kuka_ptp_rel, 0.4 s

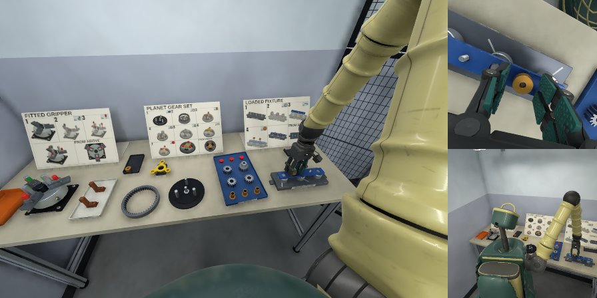R joints 156 25 -33 126 165 22 162, 467 -554 84, -1 1 -100, 15 99 1, 46. Torso joints 653. Head -24 40. Camera 128 -36 651, 70 -31 -64, -41 -91 0

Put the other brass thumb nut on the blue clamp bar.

PTP_REL {A1 3.11, A2 -2.12, A3 -0.11, A4 0.46, A5 -0.31, A6 2.20, A7 -0.45}
